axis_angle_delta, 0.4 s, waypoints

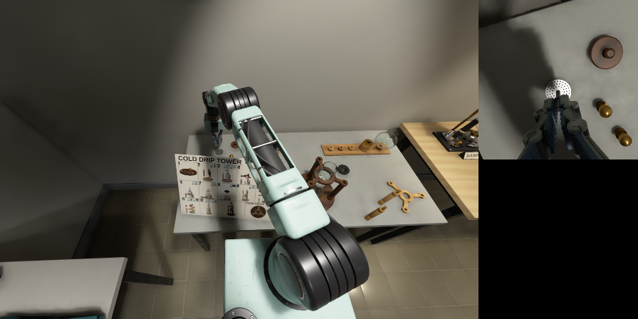R 652 224 806, 0 0 -100, 0 -100 0, 6. Base. Camera -8 132 1575, 58 -2 -82, -4 -100 0

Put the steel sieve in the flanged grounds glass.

position: -5.4 -9.5 8.6; gripper: 0.0
base: 0.0 0.0 0.0
